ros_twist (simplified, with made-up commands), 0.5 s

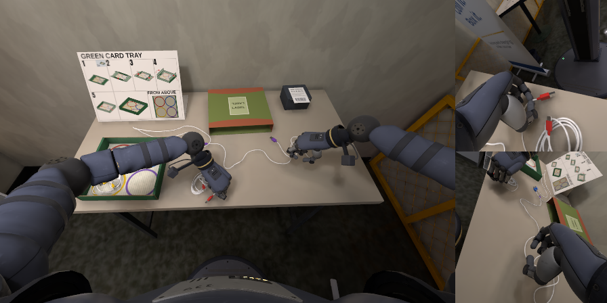R 491 -258 897, 0 0 -100, 40 92 0, 6, tips 17 32 106, 18 62 108, 6 44 75, -10 40 66, -21 39 59. L 399 39 813, 0 -1 -100, 67 74 0, 0, tips 18 -39 106, 19 -52 107, 7 -45 64, -10 -42 57, -22 -41 52. Base. Head 0 54. Camera 123 0 1462, 58 0 -81, 0 -100 0

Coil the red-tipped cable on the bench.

right_twist: {linear: {x: 0.000, y: 0.000, z: 0.000}, angular: {x: 0.00, y: 0.00, z: 0.00}}
right_gripper: {position: 0.006}
right_thumb: {thumb_x: 0.000, thumb_y: 0.000, thumb_z: 0.000}
right_index: {index_x: 0.000, index_y: 0.000, index_z: 0.000}
right_middle: {middle_x: 0.000, middle_y: 0.000, middle_z: 0.000}
right_ring: {ring_x: 0.000, ring_y: 0.000, ring_z: 0.000}
right_little: {little_x: 0.000, little_y: 0.000, little_z: 0.000}
left_twist: {linear: {x: 0.014, y: 0.092, z: -0.004}, angular: {x: 0.01, y: 0.00, z: -1.91}}
left_gripper: {position: 0.000}
left_thumb: {thumb_x: 0.000, thumb_y: 0.000, thumb_z: 0.000}
left_index: {index_x: 0.000, index_y: 0.000, index_z: 0.000}
left_middle: {middle_x: 0.000, middle_y: 0.000, middle_z: 0.000}
left_ring: {ring_x: 0.000, ring_y: 0.000, ring_z: 0.000}
left_little: {little_x: 0.000, little_y: 0.000, little_z: 0.000}
cmd_vel: {linear: {x: 0.000, y: 0.000}, angular: {z: 0.000}}
head: {pan: 0.00, tilt: 0.00}
